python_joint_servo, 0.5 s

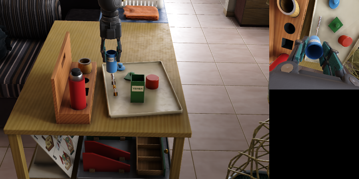R joints 114 21 60 88 115 72 131, 808 -9 172, -1 0 -100, -96 -26 1, 42. Torso joints 593. Camera 502 1185 838, 14 -82 -56, -98 -19 3
arm.servo_j([1.988, 0.358, 1.040, 1.530, 2.009, 1.251, 2.293])
arm.gripper.move(0.042)
torso.move(0.593)

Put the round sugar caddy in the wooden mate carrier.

arm.servo_j([1.881, 0.212, 1.044, 1.165, 2.045, 1.299, 2.187])
arm.gripper.move(0.038)
